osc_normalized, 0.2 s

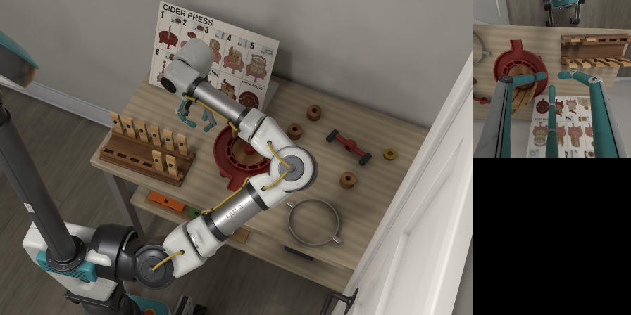R 498 -181 243, 1 0 -100, 63 77 1, 28, tips 0 -20 199, 17 10 200, -18 10 199. Base. Camera -350 -495 1595, 49 12 -87, 23 -97 -1

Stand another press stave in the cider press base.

[-0.116, 0.239, -0.128, -0.003, -0.004, -0.457, 0.68, 0.000, 0.000, 0.000, 0.000, 0.000, 0.000, 0.000, 0.000, 0.000, 0.000, 0.000, 0.000]
